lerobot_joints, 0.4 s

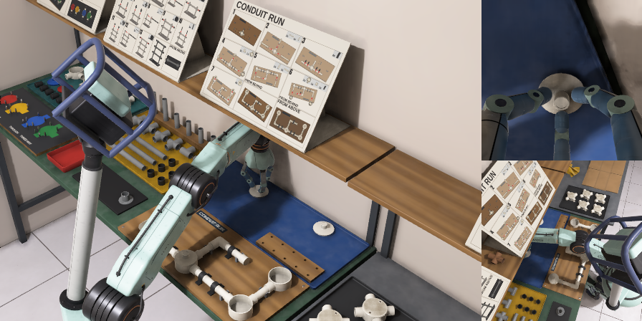R joints -37 40 40 -8 88 73, 542 367 36, 0 1 -100, 80 -60 0, 27, tips 0 -22 146, 19 11 147, -19 11 147. Torso joints 17. Base. Camera -88 -1115 1294, 29 76 -58, 93 -36 0
{"j1.pos": -37.1, "j2.pos": 40.3, "j3.pos": 39.9, "j4.pos": -8.2, "j5.pos": 88.3, "j6.pos": 73.3, "grip.pos": 19, "thumb_x.pos": 0.0, "thumb_y.pos": -21.8, "thumb_z.pos": 146.4, "index_x.pos": 18.7, "index_y.pos": 11.0, "index_z.pos": 146.5, "middle_x.pos": -18.6, "middle_y.pos": 11.0, "middle_z.pos": 146.6, "t1.pos": 16.6, "forward.pos": 0.0, "left.pos": 0.0, "turn_left.pos": 0.0}

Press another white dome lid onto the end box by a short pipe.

{"j1.pos": -37.1, "j2.pos": 40.3, "j3.pos": 40.5, "j4.pos": -8.3, "j5.pos": 87.9, "j6.pos": 73.4, "grip.pos": 20, "thumb_x.pos": 0.0, "thumb_y.pos": -22.4, "thumb_z.pos": 147.0, "index_x.pos": 18.6, "index_y.pos": 11.3, "index_z.pos": 147.2, "middle_x.pos": -18.8, "middle_y.pos": 11.2, "middle_z.pos": 146.7, "t1.pos": 16.6, "forward.pos": 0.0, "left.pos": -0.1, "turn_left.pos": 0.0}
